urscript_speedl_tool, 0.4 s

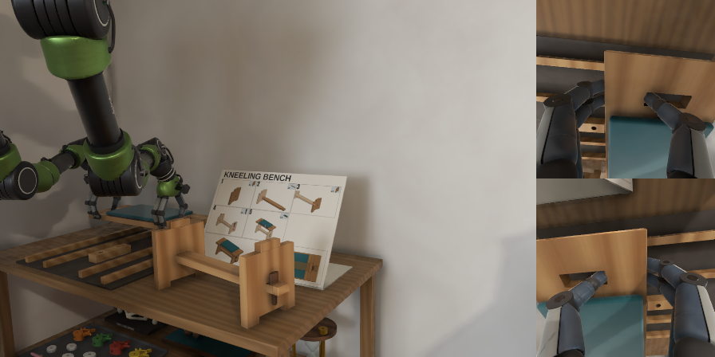R -307 322 1371, 0 100 -1, -55 -1 -84, 48, tips 0 -32 145, 12 33 146, -12 33 146. L -578 320 1546, 0 100 -1, 54 1 84, 48, tips 0 32 144, 12 -33 146, -12 -33 146. Base. Camera 1169, 0 14 99, 100 2 0

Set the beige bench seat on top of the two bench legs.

speedl(in_tool([-0.017, 0.150, -0.126, 0.00, 0.00, 0.00]), a=5) # right
rq_move(189) # right
set_thumb([0.000, 0.000, 0.000]) # right
set_index([0.000, 0.000, 0.000]) # right
set_middle([0.000, 0.000, 0.000]) # right
speedl(in_tool([0.018, -0.148, -0.127, 0.00, 0.00, 0.00]), a=5) # left
rq_move(189) # left
set_thumb([0.000, 0.000, 0.000]) # left
set_index([0.000, 0.000, 0.000]) # left
set_middle([0.000, 0.000, 0.000]) # left
set_base([0.000, 0.000, 0.000])
